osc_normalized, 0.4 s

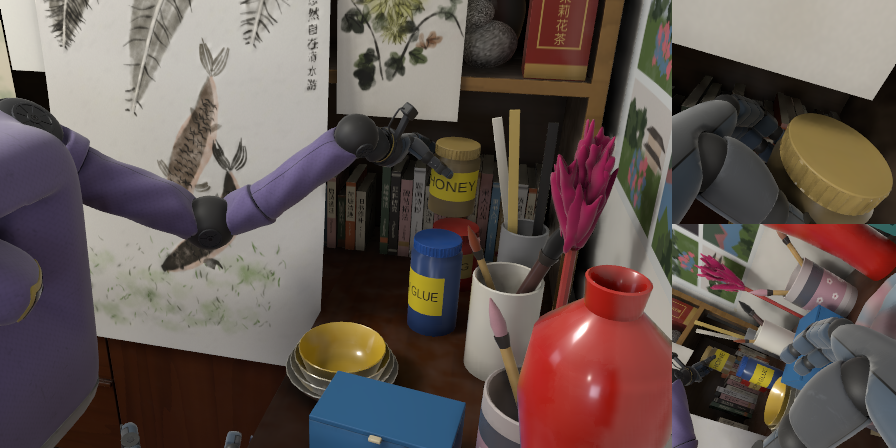R 441 -54 186, -24 95 17, 93 28 -24, 83, tips 17 -11 104, 26 92 107, 7 92 107. L 636 604 283, 83 20 -52, 24 -97 1, 67, tips 17 6 106, 26 -76 107, 7 -76 107. Camera 704 -487 639, -22 89 -40, 97 24 1

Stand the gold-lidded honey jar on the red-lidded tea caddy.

[0.000, 0.000, 0.000, 0.000, 0.000, 0.000, -1.00, 0.000, 0.000, 0.000, 0.000, 0.000, 0.000, 0.000, 0.000, 0.000, 0.045, 0.329, -0.251, -0.017, -0.073, 0.271, -0.25, 0.000, 0.000, 0.000, 0.000, 0.000, 0.000, 0.000, 0.000, 0.000]
